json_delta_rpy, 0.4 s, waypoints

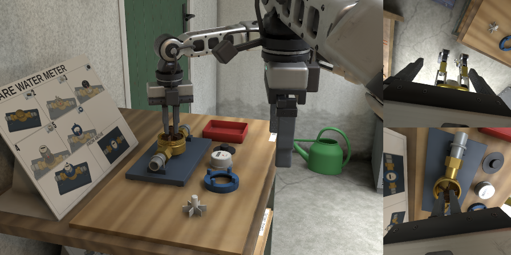R 541 -311 105, 0 0 -100, -96 -27 0, 13. L 313 136 272, 0 0 -100, 0 -100 0, 110. Base. Camera 377 730 526, 10 -92 -37, -99 -10 -1

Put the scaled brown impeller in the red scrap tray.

{"right": {"position": {"x": -29.8, "y": -40.0, "z": 36.3}, "rotation": {"roll": 0.0, "pitch": 0.0, "yaw": 0.4}, "grip": 0.00}, "left": {"position": {"x": 0.4, "y": -0.4, "z": 0.1}}, "base": {"forward": -0.6, "left": 0.1, "turn_left": 0.0}}
